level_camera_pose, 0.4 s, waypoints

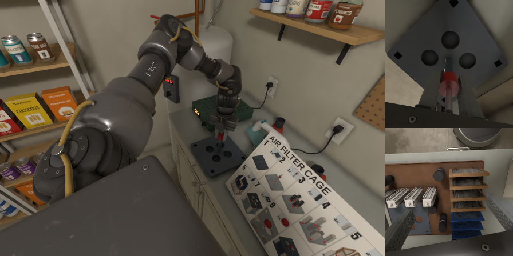R 464 350 -228, 0 100 0, -59 0 81, 110. L 129 579 560, 0 100 0, 88 0 -47, 26. Base. Head 54 43. Camera 1587, 0 69 73, 100 0 0
R616587193500600500441500581110 L532645390500600500588500453026 B500500500 E500500

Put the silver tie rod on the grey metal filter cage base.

L532645390500600500528500404015 B500500501 E499500
